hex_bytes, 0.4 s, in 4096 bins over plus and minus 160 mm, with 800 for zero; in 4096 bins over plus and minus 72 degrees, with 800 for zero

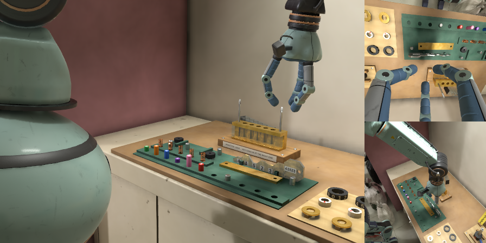R 224 164 779, -10 99 7, -33 -10 94, 35, tips 0 -26 146, 22 13 147, -22 13 147. Base. Camera 341, 0 26 97, 100 -1 0

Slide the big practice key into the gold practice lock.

7A57789AC7D8809886C0A800800800800800800800800800800800800
